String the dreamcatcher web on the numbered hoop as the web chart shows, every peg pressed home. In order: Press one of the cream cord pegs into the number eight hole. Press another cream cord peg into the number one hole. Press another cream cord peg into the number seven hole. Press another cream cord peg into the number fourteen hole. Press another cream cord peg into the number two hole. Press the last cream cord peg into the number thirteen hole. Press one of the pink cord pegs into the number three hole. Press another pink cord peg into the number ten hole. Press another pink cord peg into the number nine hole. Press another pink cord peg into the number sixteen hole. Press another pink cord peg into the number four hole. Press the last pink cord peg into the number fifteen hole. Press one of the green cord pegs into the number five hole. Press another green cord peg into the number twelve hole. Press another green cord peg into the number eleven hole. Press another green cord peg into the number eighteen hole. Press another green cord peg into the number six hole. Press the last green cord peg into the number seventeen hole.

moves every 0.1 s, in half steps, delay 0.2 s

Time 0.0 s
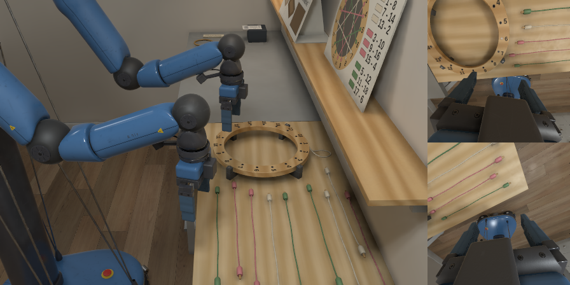C533 R485655426500600500471500404094e408616434 L508655521500600500471500404094e433620534

hold
R489498495499502497500
R472496484496504494500
R449492468494508490500
R425488454492514485500
R410486444489516481500
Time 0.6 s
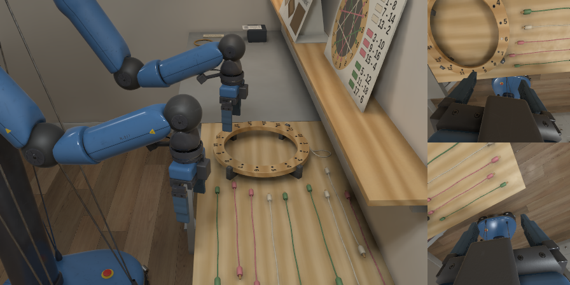C533 R481655424503600498469499405094e405619434 L509656521500600500471500404094e433620534

R402484440489516481500
R402484437487518480500
R403486438487518480500
R402486437487518482500
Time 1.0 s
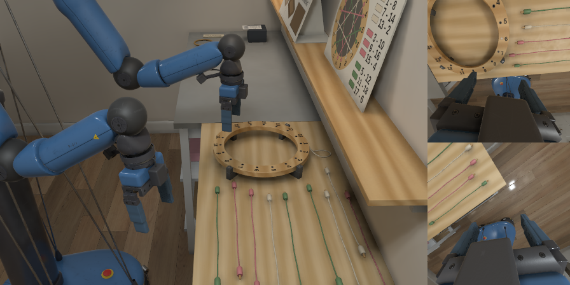C533 R461651412516598489458497409094e384628434 L508655520500600500471500404094e433620534

R402484437487518480500
R405484439489516481500
R408484443488516483500
R427488454489514486500
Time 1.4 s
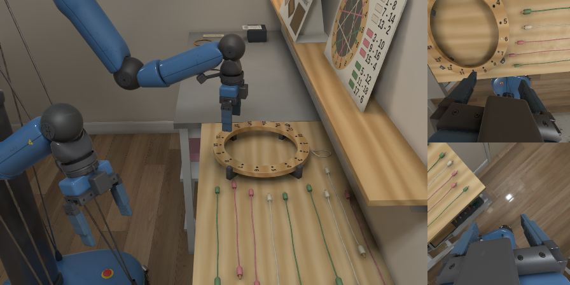C533 R440648399529593478446497416094e361631438 L509655521500600500471500404094e433620534

R453492470494510490500
R477496484496506496500
hold
R501500498
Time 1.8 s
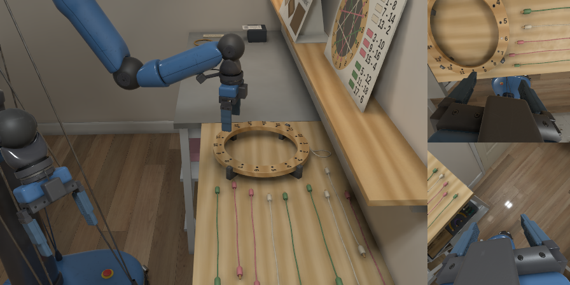C533 R426646391535589470439498421094e346630447 L508655521500600500471500404094e433620534

hold
R498500499
B501501502
B505504506
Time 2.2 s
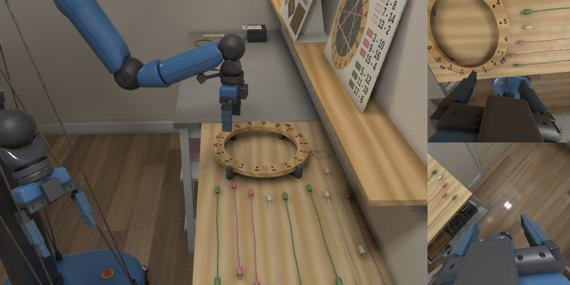C533 R426646390535588469438497422094e345630448 L509655521500600500471500404094e433620534

B511509512
L504502502 B517513518
B522517524
B526521529
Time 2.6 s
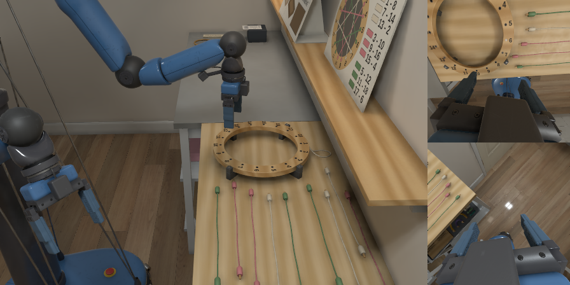C533 R429646392536588470439497420094e349630449 L510655524500600500473500404094e435620537

B529524533
B532527537
B534528539
B535529540
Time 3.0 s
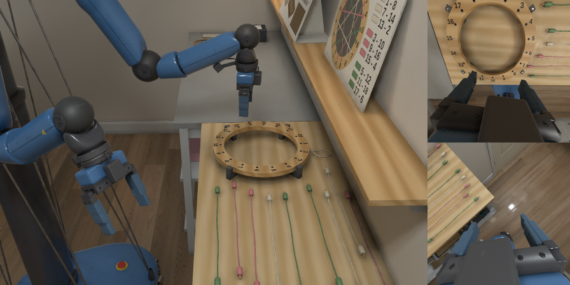C533 R455646407538588473448497415094e366630454 L522655546500600500483500401094e444620549

B536530541
B536530541
B534528539
B532527537
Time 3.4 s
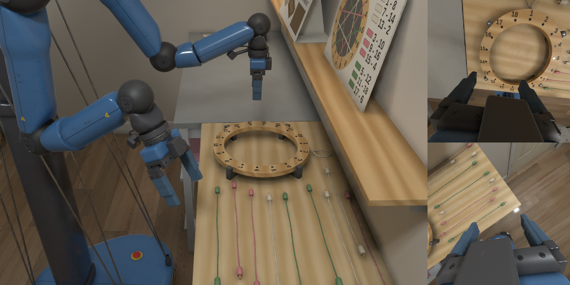C533 R484646429541588478459497409094e389630464 L533655575500600500495500400094e455620568

B530525534
B526521530
B522517525
B518514520
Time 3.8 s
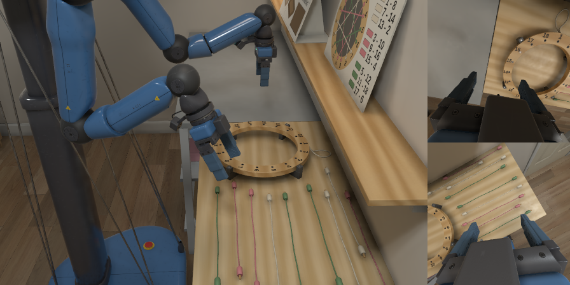C533 R505646449543588482468497405094e410630476 L539656599500600500505500400094e464620587

B513510514
B507505508
hold
hold
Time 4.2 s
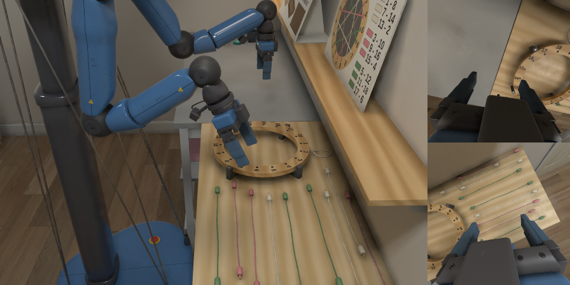C533 R517646462544588485474497404094e421630483 L542656615500600500511500401094e467620597

hold
hold
hold
hold
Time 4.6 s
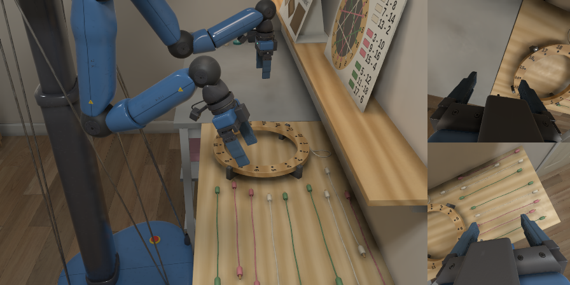C533 R517646462545588485474497403094e421630484 L542655615500600500512500401094e467620598

hold
hold
hold
R510506485492488507460 L485496508502498492500
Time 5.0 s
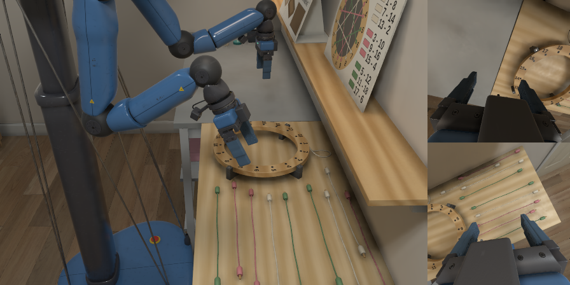C533 R518646463544588485474497403094e421630484 L542656615500600500512500401094e467620598

R523512471480474517460 L467494521504494482500
R531516460472464524460 L444488537506490474500
R538518452469458527460 L425484547506488470500
R539520448468454529460 L413482553507484468500
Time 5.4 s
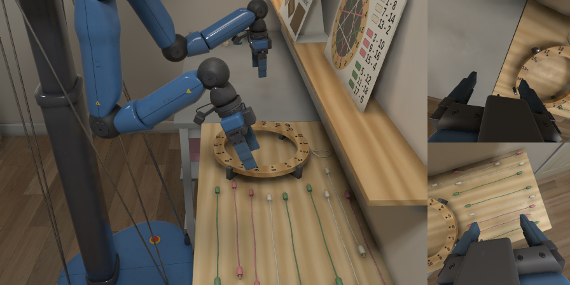C533 R521648458539590482488486402083e426631483 L537654618509600502515501401094e462623598

R539518448467454530473 L407480556510482471500
R538518445467454530500 L404480557510478476500
R540518446466454528500 L404482557510476480500
R542518447466454528500 L407482556509476482500
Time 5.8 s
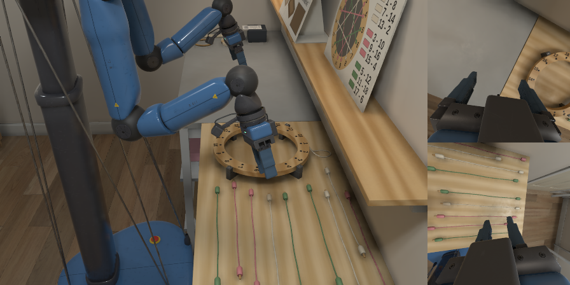C533 R529652447526592471527465410035e442631480 L518650631531595510527501404094e439630594

R545518446465454530500 L416484552509476487500
R545518446465454530500 L438488538506480492500
R544516448466454528500 L462494523504488496500
R544516448466452528500 L483498512503494499500
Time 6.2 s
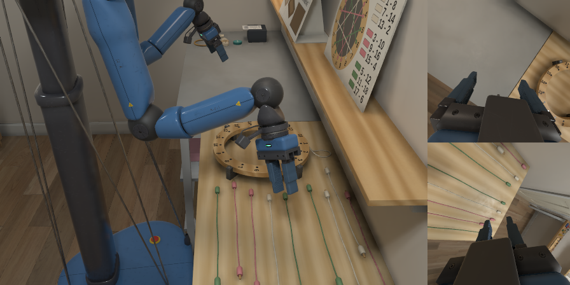C533 R537656436519589458560456433035e453630477 L501647641539590520542502409094e422631586

R545516446466452528500
R546516447466454528500
R546516447466454528500
R546516449466452528500
